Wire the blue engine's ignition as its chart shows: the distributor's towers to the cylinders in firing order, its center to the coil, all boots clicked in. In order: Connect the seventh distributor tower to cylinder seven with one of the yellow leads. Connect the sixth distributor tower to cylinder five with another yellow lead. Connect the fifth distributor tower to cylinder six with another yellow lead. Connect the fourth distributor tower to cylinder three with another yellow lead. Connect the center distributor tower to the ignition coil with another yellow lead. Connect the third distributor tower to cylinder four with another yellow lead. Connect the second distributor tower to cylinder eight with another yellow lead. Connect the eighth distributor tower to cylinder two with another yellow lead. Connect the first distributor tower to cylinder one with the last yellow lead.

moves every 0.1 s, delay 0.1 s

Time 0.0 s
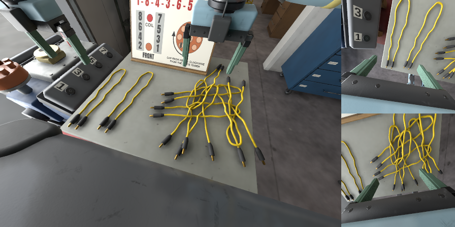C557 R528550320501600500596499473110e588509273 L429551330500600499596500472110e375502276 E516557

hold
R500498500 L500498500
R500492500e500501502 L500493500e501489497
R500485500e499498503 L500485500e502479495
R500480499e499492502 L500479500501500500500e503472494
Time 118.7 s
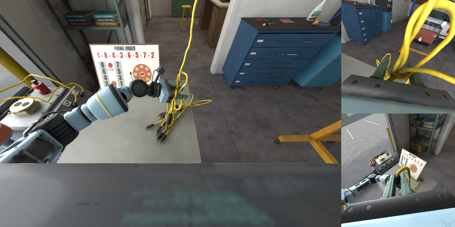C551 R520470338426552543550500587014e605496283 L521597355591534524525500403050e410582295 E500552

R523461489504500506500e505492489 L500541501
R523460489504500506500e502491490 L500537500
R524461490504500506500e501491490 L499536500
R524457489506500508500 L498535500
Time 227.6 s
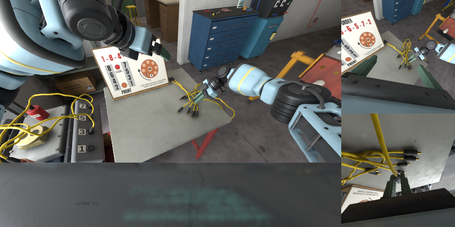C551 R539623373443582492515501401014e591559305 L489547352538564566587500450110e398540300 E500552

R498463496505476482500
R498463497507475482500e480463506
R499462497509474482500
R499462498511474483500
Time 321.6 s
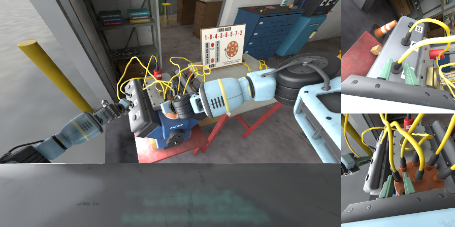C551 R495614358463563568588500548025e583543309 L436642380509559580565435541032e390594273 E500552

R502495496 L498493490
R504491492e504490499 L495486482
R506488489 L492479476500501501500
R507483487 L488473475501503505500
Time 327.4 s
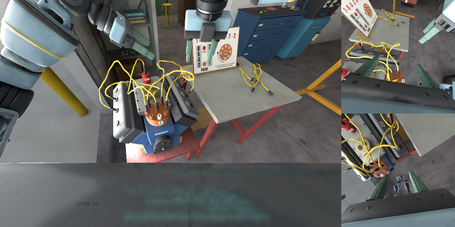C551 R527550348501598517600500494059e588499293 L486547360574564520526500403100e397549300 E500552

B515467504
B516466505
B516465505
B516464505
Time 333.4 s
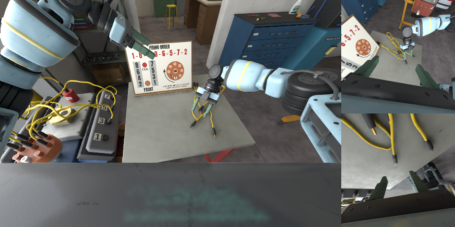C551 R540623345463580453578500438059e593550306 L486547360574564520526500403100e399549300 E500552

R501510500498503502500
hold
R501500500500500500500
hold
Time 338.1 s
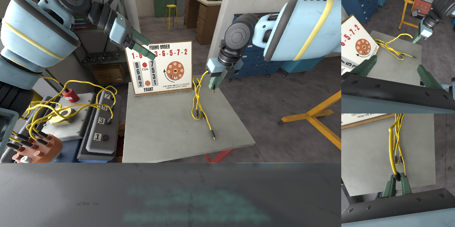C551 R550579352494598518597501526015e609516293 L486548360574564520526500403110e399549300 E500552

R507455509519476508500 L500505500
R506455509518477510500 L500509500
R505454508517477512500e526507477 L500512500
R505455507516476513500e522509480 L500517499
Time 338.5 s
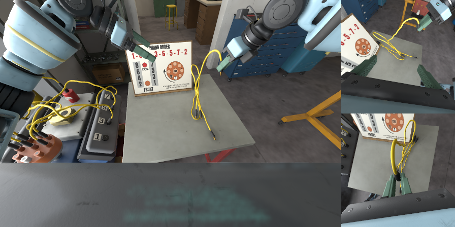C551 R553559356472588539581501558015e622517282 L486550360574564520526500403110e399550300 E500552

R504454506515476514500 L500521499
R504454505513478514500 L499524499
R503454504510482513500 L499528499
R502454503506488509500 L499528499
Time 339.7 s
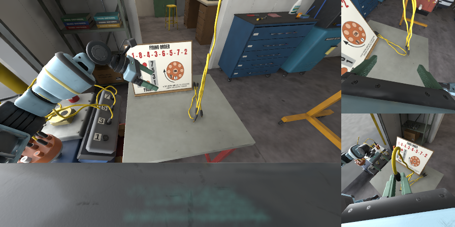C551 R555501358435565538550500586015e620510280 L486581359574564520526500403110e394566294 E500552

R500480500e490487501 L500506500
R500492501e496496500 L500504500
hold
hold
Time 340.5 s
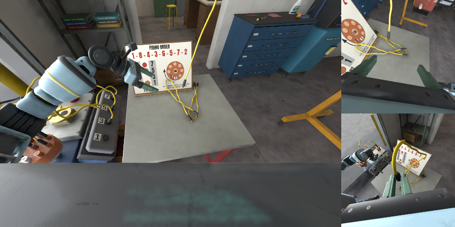C551 R555493358435565538551500586015e616504280 L486583359574564520526500403110e394568293 E500552

hold
R500499500
hold
hold
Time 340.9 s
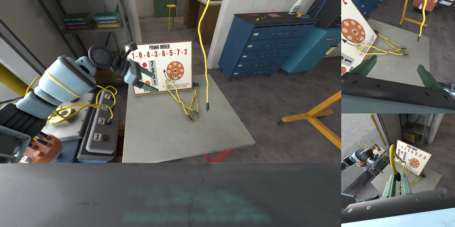C551 R555493358435565538551500586015e616504280 L486583359574564520526500403110e394568293 E500552

hold
hold
hold
hold
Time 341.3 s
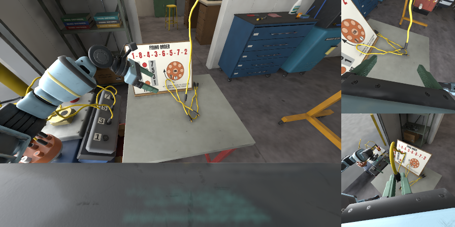C551 R555493358435565538551500586015e616504280 L486583359574564520526500403110e394568293 E500552

hold
hold
hold
hold
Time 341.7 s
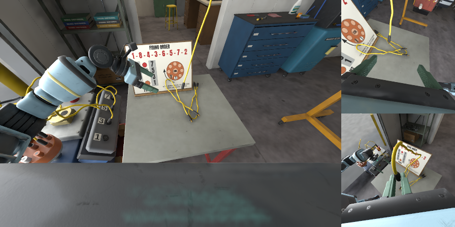C551 R555493358435565538551500586015e616504280 L486583359574564520526500403110e394568293 E500552

hold
hold
hold
hold
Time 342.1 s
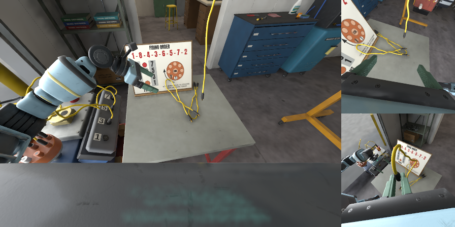C551 R555493358435565538551500586015e616504280 L486583359574564520526500403110e394568293 E500552

hold
hold
hold
hold
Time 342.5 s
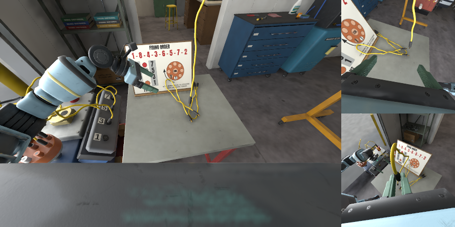C551 R555493358435565538551500586015e616504280 L486583359574564520526500403110e394568293 E500552

hold
hold
hold
hold
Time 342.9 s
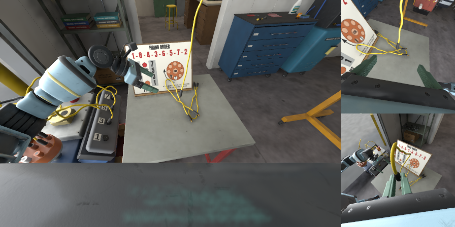C551 R555493358435565538551500586015e616504280 L486583359574564520526500403110e394568293 E500552

hold
hold
hold
hold
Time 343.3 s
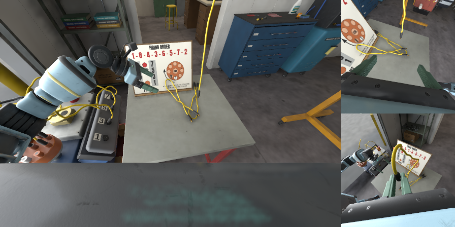C551 R555493358435565538551500586015e616504280 L486583359574564520526500403110e394568293 E500552

hold
hold
hold
hold
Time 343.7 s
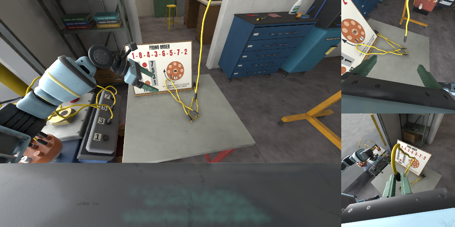C551 R555493358435565538551500586015e616504280 L486583359574564520526500403110e394568293 E500552

hold
hold
hold
hold
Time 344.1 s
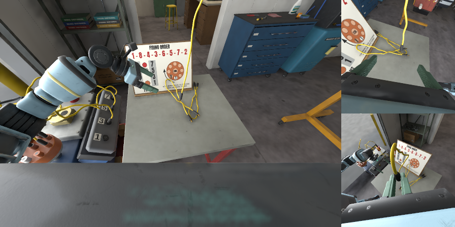C551 R555493358435565538551500586015e616504280 L486583359574564520526500403110e394568293 E500552

hold
hold
hold
hold
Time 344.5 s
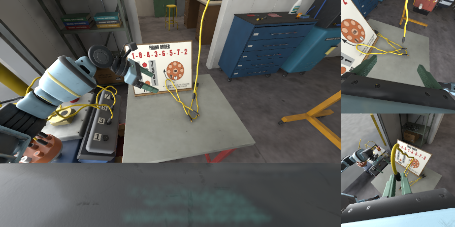C551 R555493358435565538551500586015e616504280 L486583359574564520526500403110e394568293 E500552

hold
hold
hold
hold
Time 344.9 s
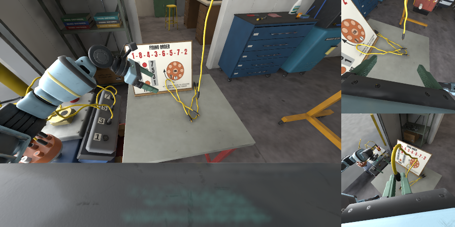C551 R555493358435565538551500586015e616504280 L486583359574564520526500403110e394568293 E500552

hold
hold
hold
hold
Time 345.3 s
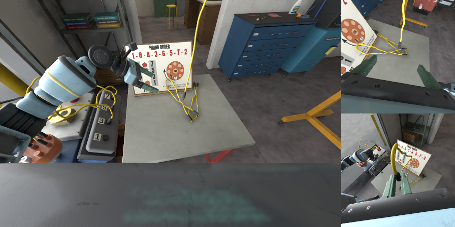C551 R555493358435565538551500586015e616504280 L486583359574564520526500403110e394568293 E500552

hold
hold
hold
hold
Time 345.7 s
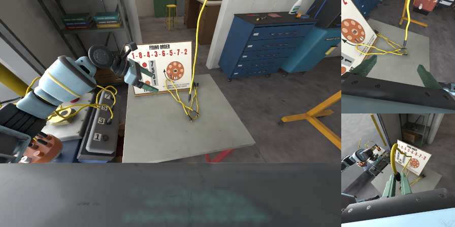C551 R555493358435565538551500586015e616504280 L486583359574564520526500403110e394568293 E500552

hold
hold
hold
hold
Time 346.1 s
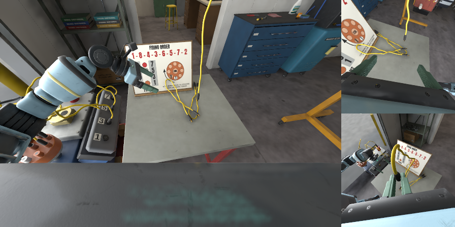C551 R555493358435565538551500586015e616504280 L486583359574564520526500403110e394568293 E500552

hold
hold
hold
hold
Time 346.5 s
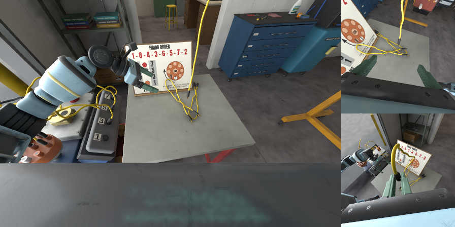C551 R555493358435565538551500586015e616504280 L486583359574564520526500403110e394568293 E500552

hold
hold
hold
hold
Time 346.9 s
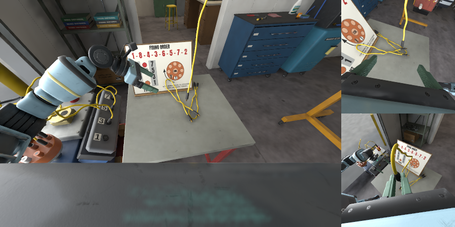C551 R555493358435565538551500586015e616504280 L486583359574564520526500403110e394568293 E500552

hold
hold
hold
hold
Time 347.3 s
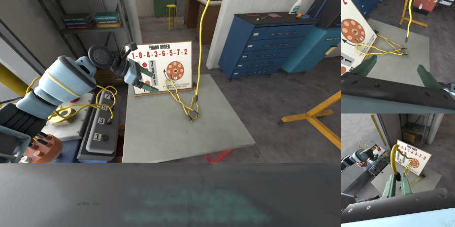C551 R555493358435565538551500586015e616504280 L486583359574564520526500403110e394568293 E500552

hold
hold
hold
hold
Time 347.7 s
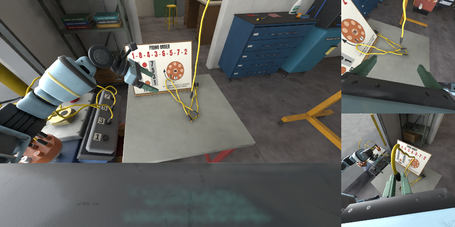C551 R555493358435565538551500586015e616504280 L486583359574564520526500403110e394568293 E500552

hold
hold
hold
hold
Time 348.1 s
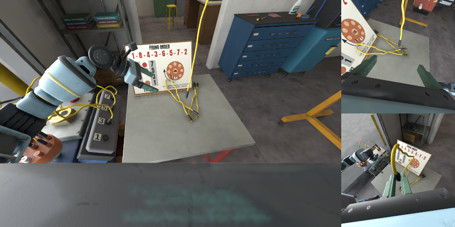C551 R555493358435565538551500586015e616504280 L486583359574564520526500403110e394568293 E500552

hold
hold
hold
hold
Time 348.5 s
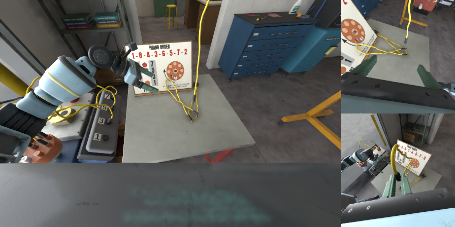C551 R555493358435565538551500586015e616504280 L486583359574564520526500403110e394568293 E500552

hold
hold
hold
hold
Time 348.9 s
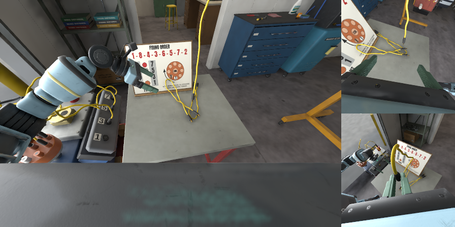C551 R555493358435565538551500586015e616504280 L486583359574564520526500403110e394568293 E500552

hold
hold
L501501500
L507505501
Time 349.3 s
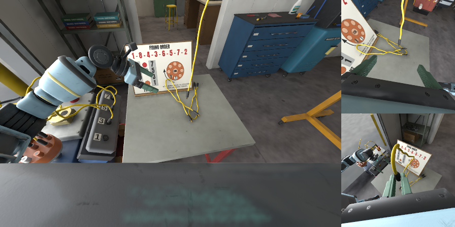C551 R555493358435565538551500586015e616504280 L486583359574564520526500403110e394568293 E500552

L515511503e509502505
L527519505e517506509
L538526508e527510512
L544532509
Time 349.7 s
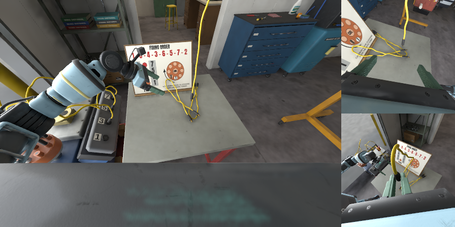C551 R555493358435565538551500586015e616504280 L495589360574564519525500403110e399569296 E500552

L546532509
L545531508
L542528509
L538523509
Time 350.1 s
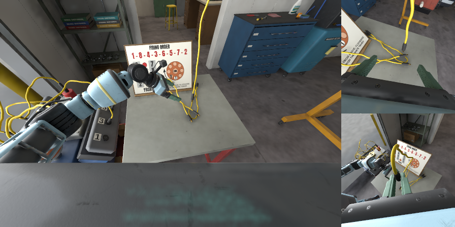C551 R555493358435565538551500586015e616504280 L514603364574564519525500403110e415575301 E500552

L534519509500500500469
L530515508
L525512507
L519508505
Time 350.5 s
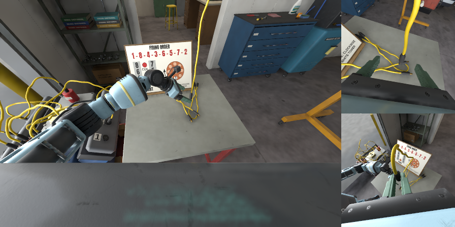C551 R555493358435565538551500586015e615504280 L528611367574564519525500403087e430578303 E500552

L514505504
L509502503
L505501502
hold
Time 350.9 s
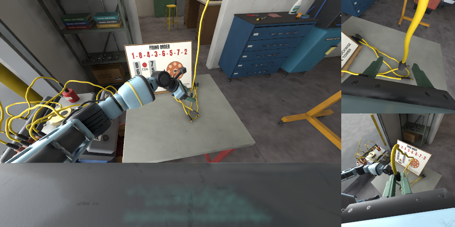C551 R555493358435565538551500586015e616504280 L534613369574564519525500403079e438578304 E500552

hold
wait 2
L501498494494500500460
L501497490488500501460e503492503
L501497492491500501460
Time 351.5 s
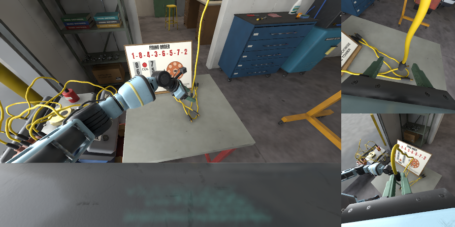C551 R555493358435565538551500586015e616504280 L534612368574565517525497403069e439578304 E500552

L501499497497500500460
L500501499499500500460
L500500501500500500500
hold
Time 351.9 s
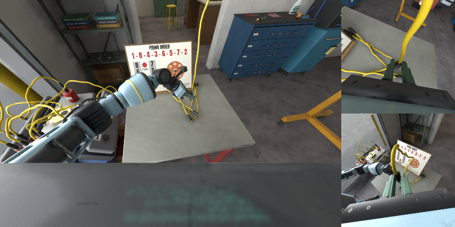C551 R555493358435565538551500586015e616504280 L534612366573567512525489404015e439576305 E500552

L500500500
hold
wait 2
R498502499 L491496501500498499500
R495505499 L480491503500496499500
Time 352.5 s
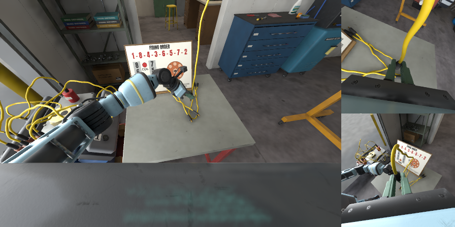C551 R555493358435565538551500586015e616504280 L534612366573567512525489404014e439576305 E500552

R491509498 L464484505500493497500
R486512497 L452478506500490496500
R482516496 L444475507501488496500e446496490
R479519494 L443473507501488496500e448492488
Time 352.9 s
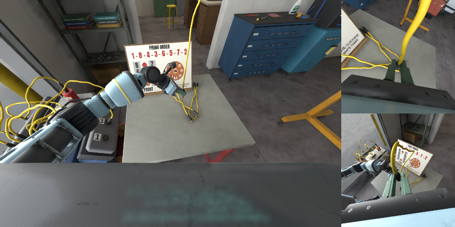C551 R551497357435565538551500586015e617505280 L520605368574564520535488407014e424577303 E500552

R477522494 L442473507501488496500
R476524494500501500500 L443473507501488496500
R476524494 L442474508501488496500
R476523494e501503501 L442473508501488495500
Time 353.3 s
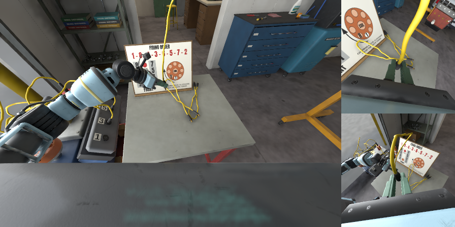C551 R541506355435566539551500586015e619508281 L495594371572560535551487415014e403573297 E500552

R476523494e498501503 L442473507502488496500
R476523494e498500502 L442474507502488496500
R476523494500501500500e497502504 L442474508502488496500
R476523494e495502506 L441474508502488496500
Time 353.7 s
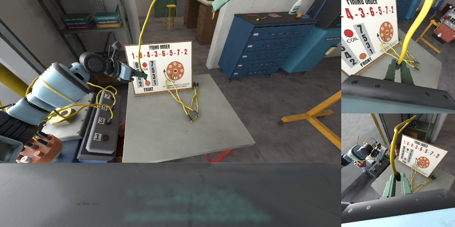C551 R531517352435566539551500586015e619509281 L470582375568554549565486425014e387570287 E500552

R475523493e494501506 L441473507502488497500
R475524493e494501506 L441473507502488497500
R476524494e492500507 L441473507503488496500
R477524495499501500500 L441474507503488497500
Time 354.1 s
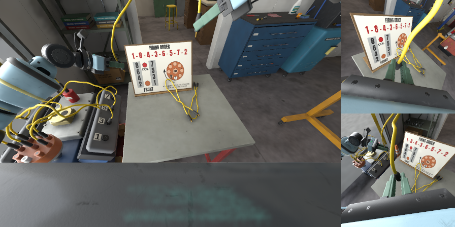C551 R520527350436566540552500585015e616510284 L444571378561549562577484438014e377564278 E500552

R476522494 L440473508503487497500
R476524494 L440474508503487497500e487487484
R476523494 L441474507503488497500e488487485
R478521494 L441472506504488497500e491488488
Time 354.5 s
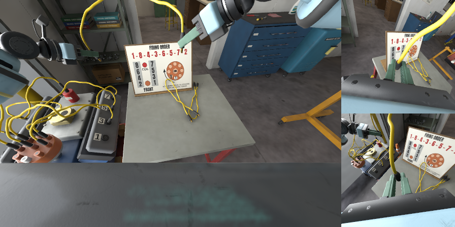C551 R510538347436566539553501585015e612510288 L418560382550544575586482453014e370559270 E500552

R481518495500501500500 L441474506504488497500e493491491
R485513496 L445475506503488498500e495491494
R490511497 L458484505502491499500e498494498
R494505499 L473487503502494499500
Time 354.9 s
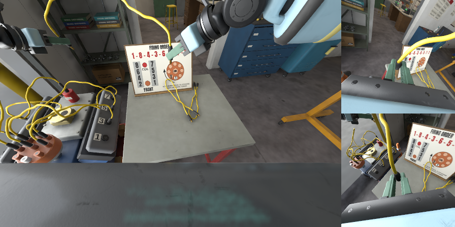C551 R502545345437566540554501584015e607509291 L393549385538538584593481467014e367555266 E500552

R498502500 L487494501
R500503500
hold
hold
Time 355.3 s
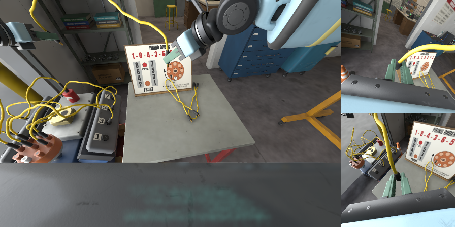C551 R500548345437566540554501584015e605509292 L386546386533537587594481472014e366554266 E500552

hold
hold
L501499500
hold
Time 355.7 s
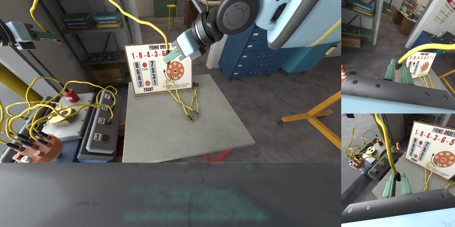C551 R500547345437566540554501584015e605509292 L386545386533536587594481472014e366554266 E500552

hold
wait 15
B499501500
B499503499
B498505498
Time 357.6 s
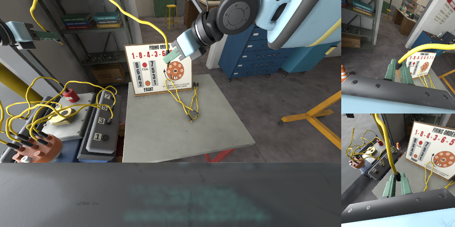C551 R500547345437566540554501584015e605509291 L386545386533537587594481472014e366554266 E500552

B497507497
B495509497
B494511496
B494513496
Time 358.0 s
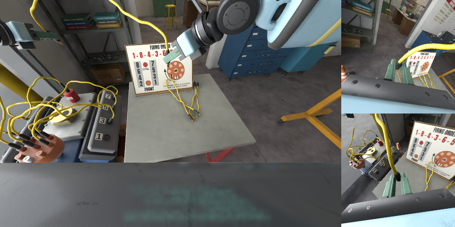C551 R500547345437566540554501584015e605509291 L386545386533537587594481472014e366554266 E500552

B493515495
B492516495
B492518494
B491519493
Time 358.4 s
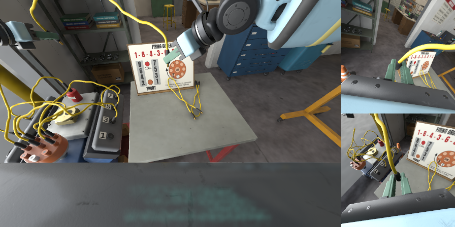C551 R500547345437566540554501584015e605509291 L386545386533537587594481472014e366554266 E500552

B490521493
B489523493
B488525492
B488526491
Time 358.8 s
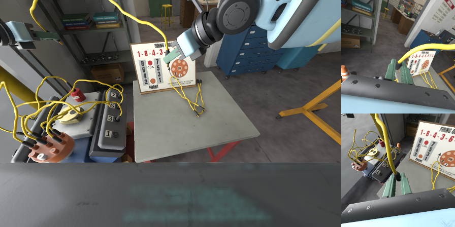C551 R500547345437566540554501584015e605509292 L386545386533537587594481472014e366554266 E500552

B487527491
B487528490
B486530490
B485531489
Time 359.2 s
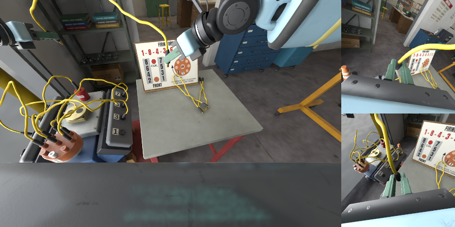C551 R500547345437566540554501584015e605509292 L386545386533537587594481472014e366554266 E500552

B485532489
B484534489
B484535489
B483536488
